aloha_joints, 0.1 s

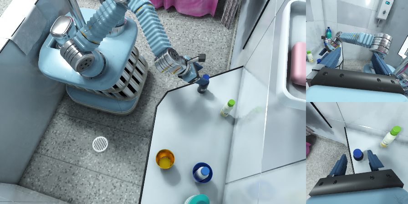R joints -59 70 -99 109 -78 -74 -94, 615 -148 148, 60 35 -71, 51 -86 0, 63. L joints 16 6 10 106 61 95 67, 404 110 367, -17 -98 -7, -99 17 0, 94. Torso joints 191. Camera 585 -676 955, -15 39 -91, 96 29 -3
[0.272, 0.112, 0.177, 1.844, 1.063, 1.650, 1.176, 1.00, -1.025, 1.220, -1.731, 1.896, -1.368, -1.290, -1.637, 0.67, 0.191]

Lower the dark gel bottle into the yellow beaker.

[0.272, 0.112, 0.177, 1.844, 1.063, 1.650, 1.175, 1.00, -0.997, 1.248, -1.681, 1.862, -1.326, -1.257, -1.632, 0.67, 0.192]
